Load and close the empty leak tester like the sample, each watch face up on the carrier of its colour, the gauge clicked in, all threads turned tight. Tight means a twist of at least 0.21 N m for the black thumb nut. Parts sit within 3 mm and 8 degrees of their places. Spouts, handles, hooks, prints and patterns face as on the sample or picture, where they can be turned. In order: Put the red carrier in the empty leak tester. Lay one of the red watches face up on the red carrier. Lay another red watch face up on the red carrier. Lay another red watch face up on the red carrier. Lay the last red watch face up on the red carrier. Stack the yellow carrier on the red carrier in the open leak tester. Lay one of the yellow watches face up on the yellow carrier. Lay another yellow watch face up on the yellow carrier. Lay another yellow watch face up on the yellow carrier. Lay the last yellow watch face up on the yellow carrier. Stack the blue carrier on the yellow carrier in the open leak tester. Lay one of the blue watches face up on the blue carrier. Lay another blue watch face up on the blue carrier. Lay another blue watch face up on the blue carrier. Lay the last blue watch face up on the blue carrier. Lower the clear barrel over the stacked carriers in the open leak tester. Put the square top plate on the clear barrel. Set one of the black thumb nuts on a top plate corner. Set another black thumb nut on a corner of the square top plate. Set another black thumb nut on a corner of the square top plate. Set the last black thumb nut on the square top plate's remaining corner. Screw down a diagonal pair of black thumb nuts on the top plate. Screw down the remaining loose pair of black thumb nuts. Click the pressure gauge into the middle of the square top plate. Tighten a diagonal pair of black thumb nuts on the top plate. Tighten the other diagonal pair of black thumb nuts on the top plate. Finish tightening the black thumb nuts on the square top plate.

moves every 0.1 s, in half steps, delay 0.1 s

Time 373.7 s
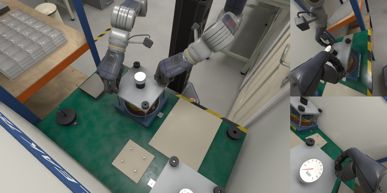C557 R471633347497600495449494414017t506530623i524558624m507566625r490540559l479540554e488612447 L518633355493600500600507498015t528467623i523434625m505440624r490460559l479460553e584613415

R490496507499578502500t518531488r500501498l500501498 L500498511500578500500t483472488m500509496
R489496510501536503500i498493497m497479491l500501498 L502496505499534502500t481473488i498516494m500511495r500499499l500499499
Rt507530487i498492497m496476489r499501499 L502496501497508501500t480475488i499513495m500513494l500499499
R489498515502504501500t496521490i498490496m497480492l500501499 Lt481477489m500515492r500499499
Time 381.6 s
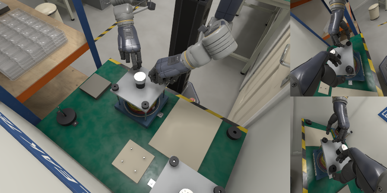C557 R488628375501600493521493403039t515520624i524574626m506574625r490540566l479539559e490613472 L515627349493600501599507487039t516480624i524426625m506426625r490460562l479460557e571614402

R502518501 L481498463497466501500r500500502
L478498466499466502500r500500502l500500501
R499502502 L476498470500466500500r500500502
L474498471500466500500
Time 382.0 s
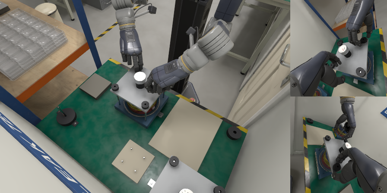C557 R489632376501600493522493403039t515520624i524574626m506574625r490540566l479539559e491613474 L510627340493600499599507513039t516480624i524426625m506426625r490460565l478460559e570614401

L473498473497466501500l501501501
L469498475497466501500
L467498477500466500500
L468502477500466500500
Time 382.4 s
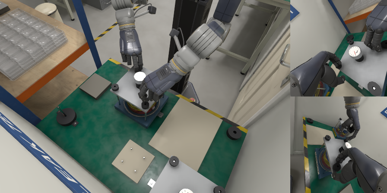C557 R489633376501600493521493403039t515520624i524574626m506574625r490540566l479539559e491613475 L504627334493600497592507538039t516480624i524426625m506426625r490460566l479461560e568613400

L472506479499466502500
L479514484497468501500
L490526493498474499500
L498528499500482500500
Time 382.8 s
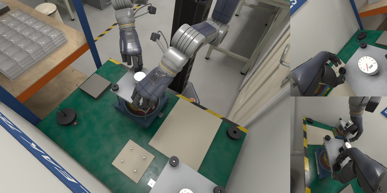C557 R489633376501600493521493403039t515520624i524574626m506574625r490540566l479539559e491613475 L498628328494600496579507560039t516480624i524426625m506426625r490460566l479461560e566613399

L499518502
L501508503500496500500
hold
hold
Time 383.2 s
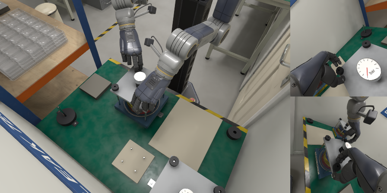C557 R489633376501600493521493403039t515520624i524574626m506574625r490540566l479539559e491613475 L497633328494600495574507567039t515480624i524426625m506426625r490460566l479461560e568613400

hold
Rt500505500i500494500m500495500 Lt500496500i500504500m500505500
hold
Rt500505500i500494500m500495500 L502500501i500504500m500505500
Rt500504500i500494500m500495500 Lt500496500i500504500m500505500
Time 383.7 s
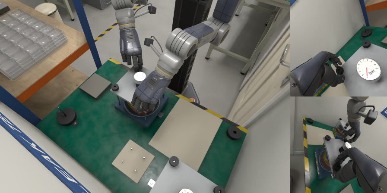C557 R489633376501600493521493403030t515524624i524568626m506570625r490540566l479539559e491613475 L497633328495600495573507567032t515478624i524430625m506431625r490460566l479461560e568613400

Rt500504500i500494500m500495500 Li500504500m500505500
Rt500504500i500494500m500495500 Lt500496500i500504500m500505500
Rt500499500i500498499m500495500 Lt500496500i500504500m500502500
Rt500499500i500499499m500495500 Lt500496500i500504500m500499500
